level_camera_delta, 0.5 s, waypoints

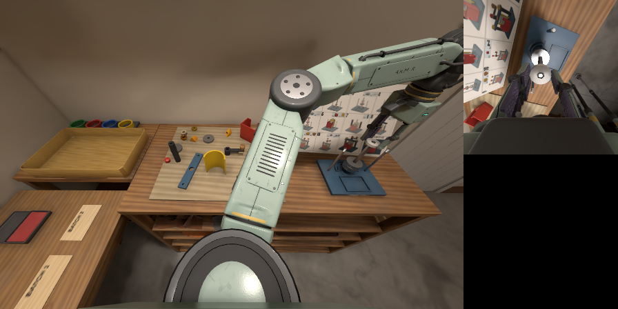R 471 345 370, -1 100 -1, 30 -1 -95, 38. Base. Head 0 49. Camera 1338, 0 75 66, 100 0 0

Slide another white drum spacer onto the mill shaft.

R501541500500500500492
